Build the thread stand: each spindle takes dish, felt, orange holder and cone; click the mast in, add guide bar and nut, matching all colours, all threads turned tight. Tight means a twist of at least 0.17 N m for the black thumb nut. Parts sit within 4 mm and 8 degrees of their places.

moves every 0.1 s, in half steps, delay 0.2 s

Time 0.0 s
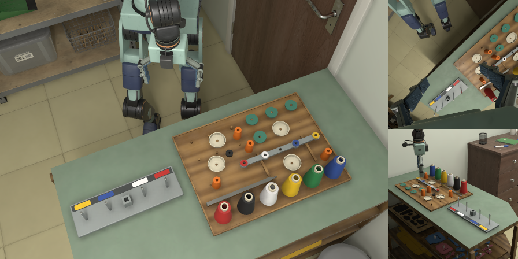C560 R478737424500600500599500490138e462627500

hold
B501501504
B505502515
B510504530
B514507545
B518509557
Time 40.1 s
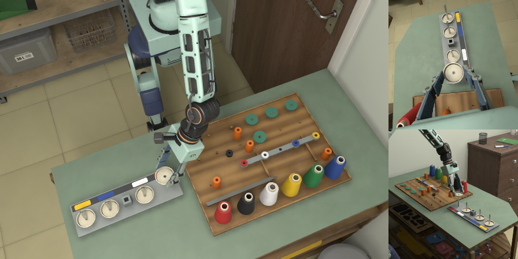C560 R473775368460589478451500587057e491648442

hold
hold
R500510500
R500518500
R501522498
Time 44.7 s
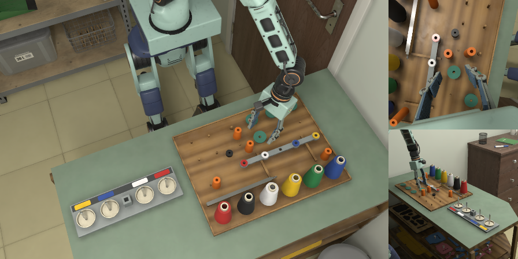C560 R550790411481597486427495568070e517653451

R500514500500500500486
R500528500
R500530500
R500522500
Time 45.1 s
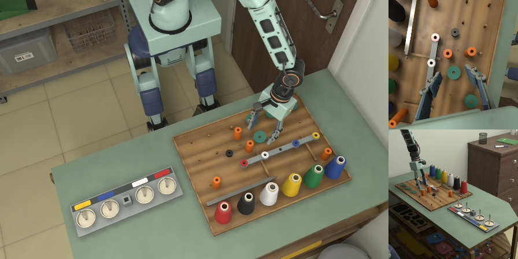C560 R550791411481597486427495568070e518654451

hold
hold
R500500500
hold
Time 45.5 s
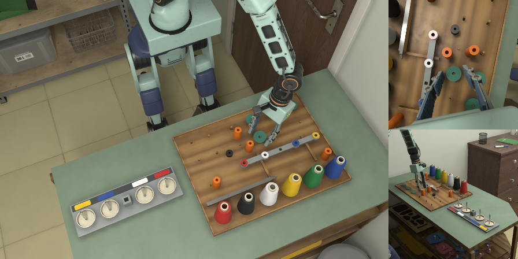C560 R550796411481597486427495568056e520657449

R500500500500500500482
hold
hold
hold
R500496500
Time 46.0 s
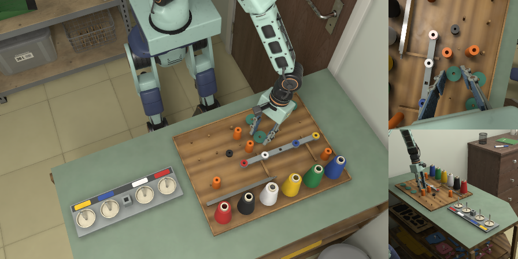C560 R550796411481597486427495568043e520656449

R498476499
R495450497
R479428489499502502500
R459420479
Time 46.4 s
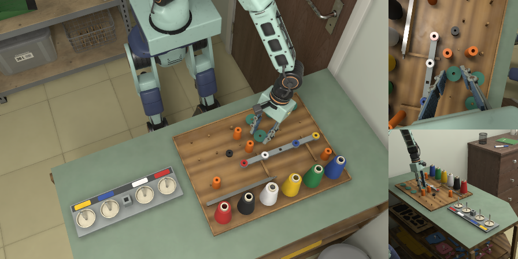C560 R549792411481597486427496568042e519655450

R435434469499504502500
R417456460498506504500
R408474452497506505500
R406486451497506505500
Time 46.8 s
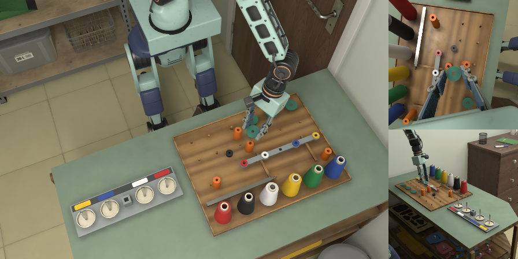C560 R539777406480597485429496570042e508646454

R403496452497508505500
R402498449495508504500
R404498450495506504500
R403498452495506504500e473500491
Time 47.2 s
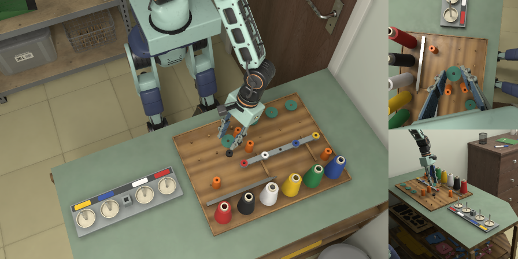C560 R518775395476596485433495574042e499642453

R403498452496506503500e474502489
R404498450496506503500
R404498450495506504500
R402500449495506504500
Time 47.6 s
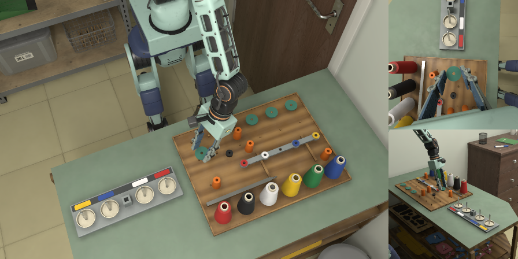C560 R497774385473595483436495577042e493642451

R404498450495506504500
R403498452495506504500
R403498452495506504500
R404498450495506504500
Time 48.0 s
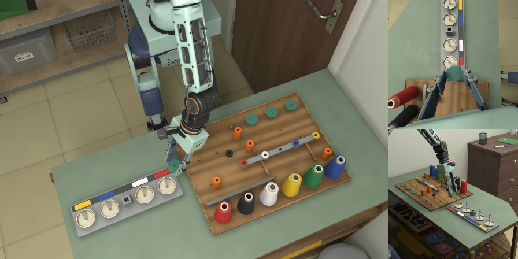C560 R476774374470594482440496580042e486644446

R403498452495506504500
R403498452495506504500
R403498452494506503500
R406498451495506502500
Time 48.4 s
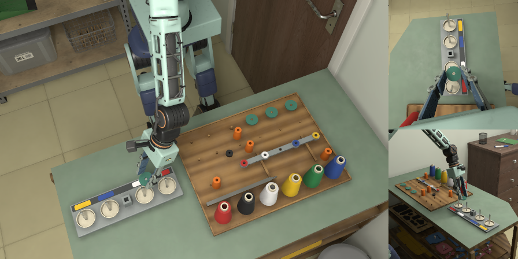C560 R455774363466592482444496583042e478648441

R406498451496506503500
R406498451495506504500
R404498450493506505500
R405498453494504503500
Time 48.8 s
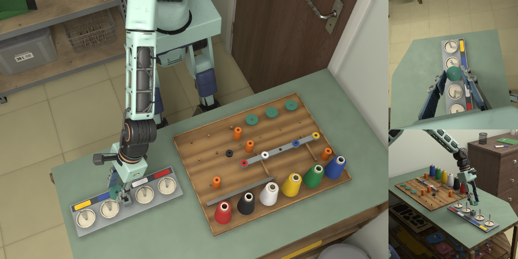C560 R434773353464591481448497585042e468653435

R414502458495504504500
R429506463496504503500
R457510475496502503500
R480512490
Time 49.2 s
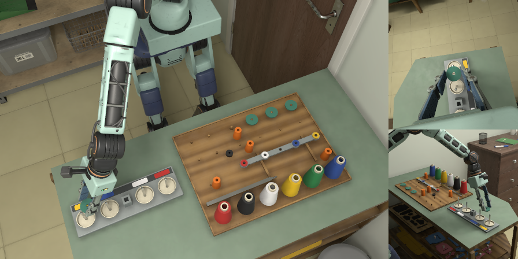C560 R415774343461590480451498587042e459661430

R495508497
hold
hold
hold
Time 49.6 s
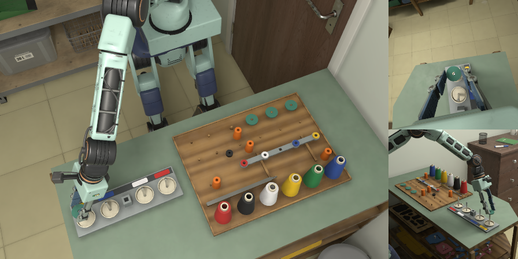C560 R410776341460589479452499588042e456666428

hold
R500510500500502500500
R501520503
R502526501
R500530500
R500548500
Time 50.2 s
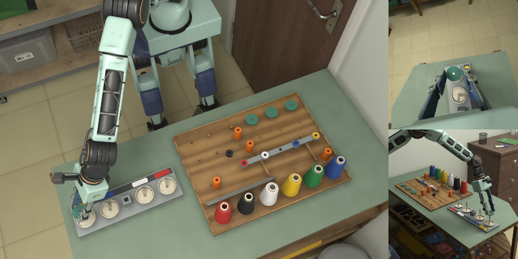C560 R410778341460589479453499588042e456667427

R500562500
R500556500
R501538498
R500518500
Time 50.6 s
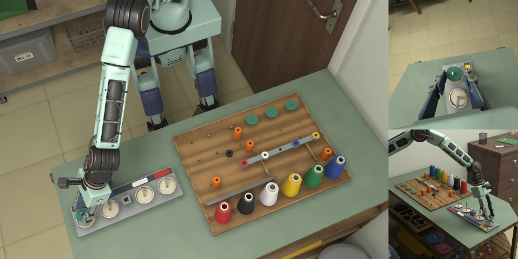C560 R410788341460589479453499588042e456672424

hold
hold
hold
hold
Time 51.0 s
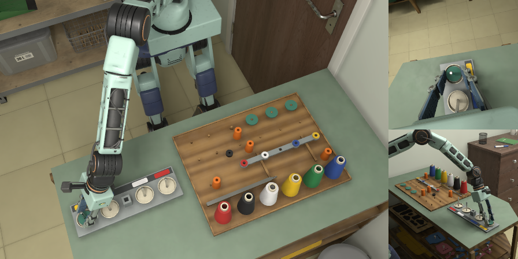C560 R410793341460589479452499588042e456675422

R500500500500500500514
hold
hold
hold
R500496500
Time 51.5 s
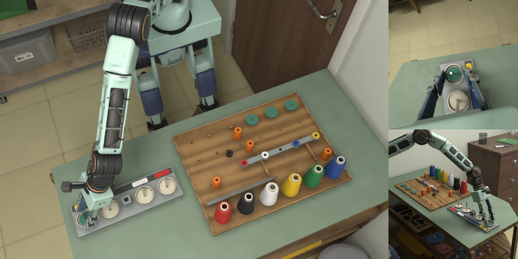C560 R410793341460589479453499588055e456675422

R502474501
R505448503
R522430514501498498500
R543424527501496498500
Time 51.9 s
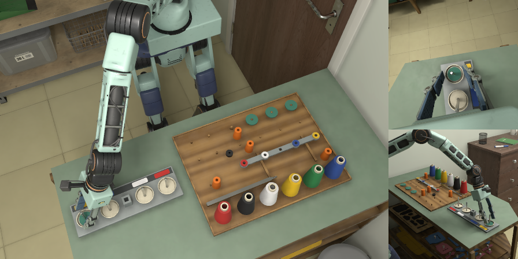C560 R410789341460589479452499588056e456674423

R566438538500494500500
R583460549500492500500
R590480556503492499500
R592492557503492499500
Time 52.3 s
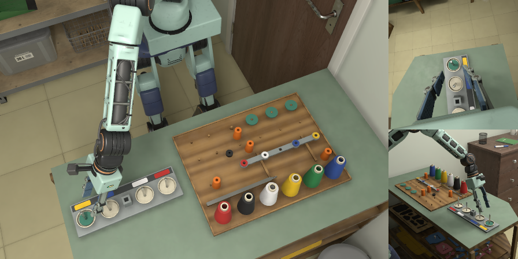C560 R419776346461589477450500587056e461660431

R593500555503492499500
R593504555501492498500
R592504557501492498500
R594504558503490499500
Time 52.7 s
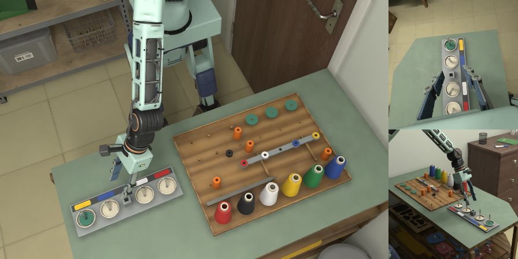C560 R441773360463589475444500583056e472649439

R592504557503490499500
R590504556503492499500
R592504557503492499500
R593504555500492500500
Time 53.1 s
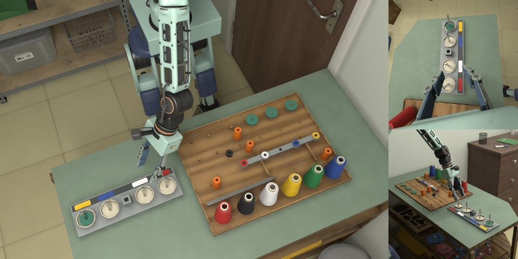C560 R462774372465590473438500578056e483643447

R592504557500492500500
R592504557503492499500
R592504557503492499500e542492533
R593504555501490498500
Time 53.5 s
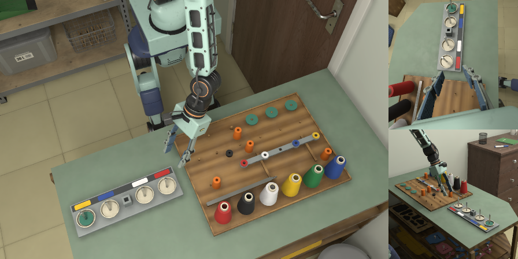C560 R482774384467590470433500574056e493640454

R593504555500490500500
R592504557500492500500
R592504557503492499500
R593502555503490499500
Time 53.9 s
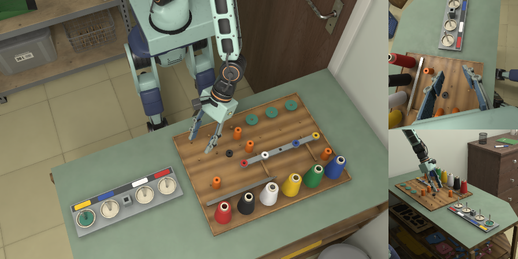C560 R502775396469590468428500569056e502638462

R593502555500490500500
R592504557500492500500
R592504557500492500500
R590504556500490500500
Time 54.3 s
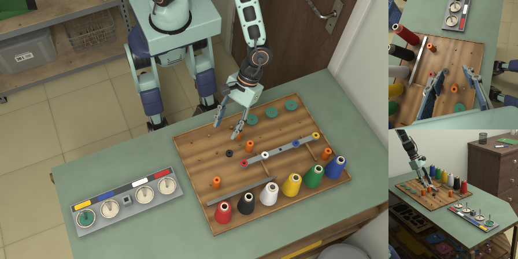C560 R522775409471590466423500564056e509638467

R593504555500490500500
R593504555500492500500
R593504555501492498500
R590502556501490498500
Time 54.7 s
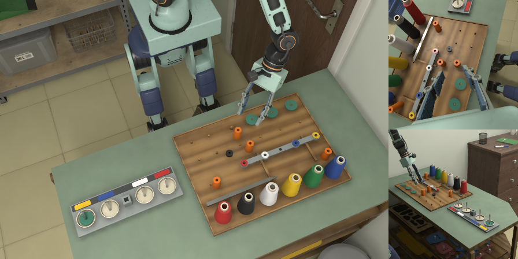C560 R542776421473589464419499559056e517641472

R592502557500490500500
R592506557500492500500
R591514554500492500500
R586526551500490500500
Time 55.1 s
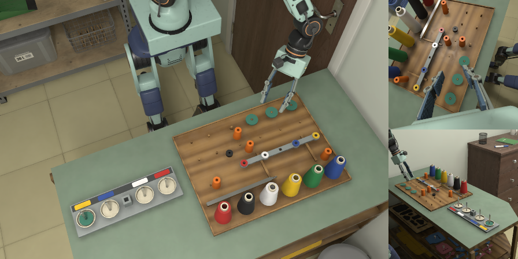C560 R562777433475589462416500554056e525645476

R567542541500492500500
R544552527
R521544511
R506530501
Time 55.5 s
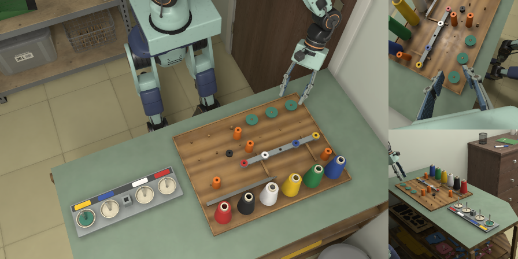C560 R579784443477589461413499549056e536653479

R500514500
hold
hold
hold
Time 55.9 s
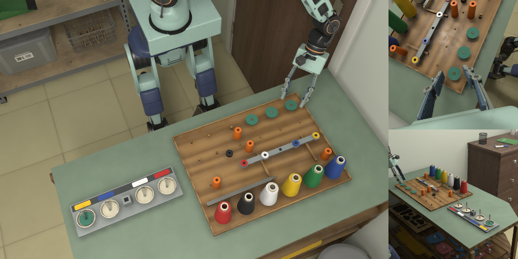C560 R581789444477589461413499549056e541659479

hold
R499514497500498500500
R499528497
R500528500
R500520500
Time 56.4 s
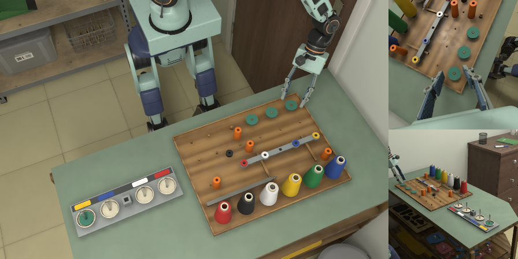C560 R581789444478589461413500548056e541659479

R500510500
R500504500
hold
hold
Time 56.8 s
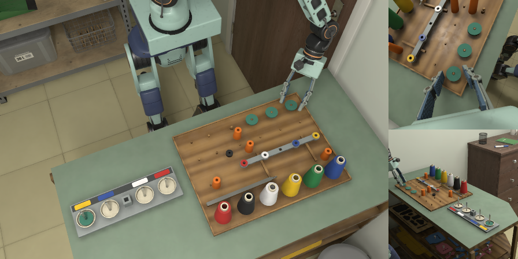C560 R580795444478589461412499548056e544662478

R498500499500500500482
hold
hold
hold
hold
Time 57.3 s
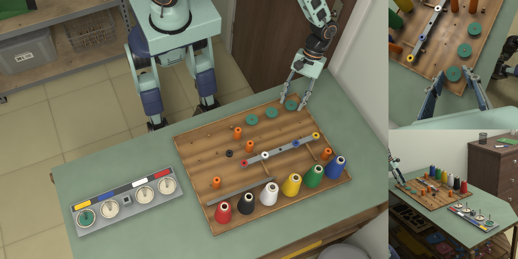C560 R580795444478589461412499548048e544662478

hold
R500488500
R496468498
R481454488500502500500
